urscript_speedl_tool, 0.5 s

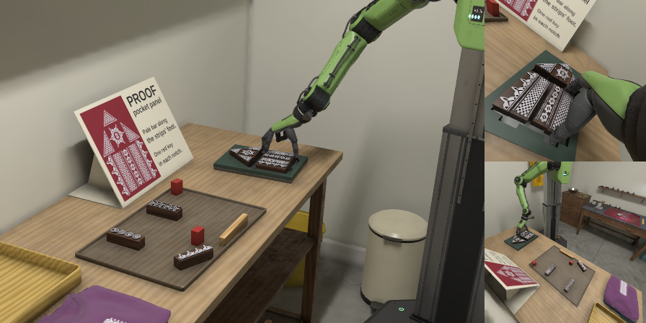R 154 811 2030, 0 100 -3, -93 1 37, 94, tips 14 -9 123, 23 101 126, 6 99 126, -11 43 56. Base. Camera 854, 1 39 92, 100 -3 0

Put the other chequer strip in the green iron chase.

speedl(in_tool([0.012, -0.001, 0.005, 0.00, 0.00, 0.00]), a=5)
rq_move(45)
set_thumb([0.000, 0.000, 0.000])
set_index([0.000, 0.000, 0.000])
set_middle([0.000, 0.000, 0.000])
set_ring([0.000, 0.000, 0.000])
set_base([0.000, 0.000, 0.000])
